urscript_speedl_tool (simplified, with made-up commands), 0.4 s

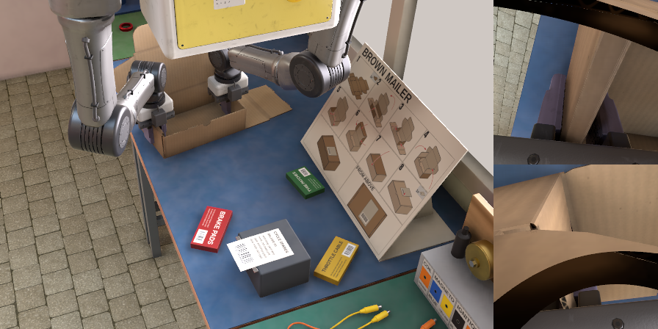R -52 1037 1414, 0 100 2, 87 0 49, 3. L -235 1026 1292, 0 100 0, 84 1 54, 22. Base. Camera 1916, 0 66 75, 100 0 0

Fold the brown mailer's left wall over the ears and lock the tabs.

right: speedl(in_tool([0.000, 0.000, 0.000, 0.00, 0.00, 0.00]), a=5)
right: rq_move(255)
left: speedl(in_tool([0.017, -0.019, -0.002, 0.00, 0.01, 0.10]), a=5)
left: rq_move(223)
set_base([0.000, 0.000, 0.000])
